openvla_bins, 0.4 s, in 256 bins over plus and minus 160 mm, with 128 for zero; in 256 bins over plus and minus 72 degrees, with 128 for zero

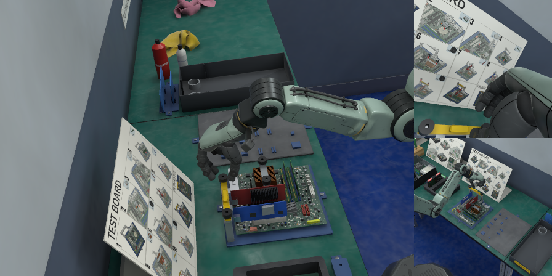R 37 87 1253, 12 79 61, -90 -16 40, 29, tips 20 32 149, 30 80 150, 9 80 150, -14 48 80. Base. Camera 991, -12 -79 -61

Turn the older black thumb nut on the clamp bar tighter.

130 152 107 123 93 101 64 128 128 128 128 128 128 128 128 128 128 128 128 128 128 128
